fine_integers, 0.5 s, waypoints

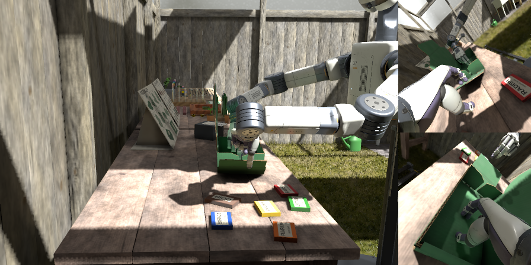R 561 -64 17, 1 0 -100, 10 100 0, 42, tips 15 19 124, 24 76 125, 6 76 125, -10 40 65, -21 39 58. L 593 300 118, -3 -35 -94, 9 93 -35, 54, tips 15 -13 124, 24 -82 126, 6 -82 125, -10 -40 65, -21 -39 60. Base. Camera 788 1378 428, -4 -98 -21, -100 4 0
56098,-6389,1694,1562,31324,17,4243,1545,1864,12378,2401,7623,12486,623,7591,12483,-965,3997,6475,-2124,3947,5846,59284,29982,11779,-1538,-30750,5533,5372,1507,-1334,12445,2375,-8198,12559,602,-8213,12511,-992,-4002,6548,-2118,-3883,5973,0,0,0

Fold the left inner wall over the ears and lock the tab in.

56037,-6691,348,1562,31373,-34,4462,1533,1764,12380,2380,7622,12575,617,7700,12544,-971,3991,6478,-2099,3950,5853,59467,30220,6379,-1519,-30731,5476,5332,1544,-1264,12419,2373,-8090,12460,600,-8117,12482,-990,-4021,6576,-2135,-3914,5995,0,-7,3
